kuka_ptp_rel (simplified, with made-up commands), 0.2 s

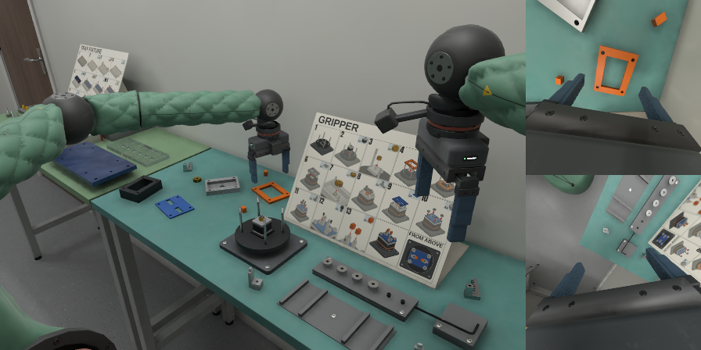R joints 112 71 -92 127 -73 100 -63, 571 -353 1153, 0 1 -100, 87 50 0, 110. L joints 91 26 -98 68 94 -83 -79, 975 141 918, -1 0 -100, 86 -51 -1, 97. Torso joints 637. Camera 6 -389 1487, 77 44 -46, 47 -88 -5

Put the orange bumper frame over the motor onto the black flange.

L: PTP_REL {A1 -0.21, A2 -0.04, A3 0.00, A4 -0.07, A5 -0.13, A6 0.15, A7 -0.01}
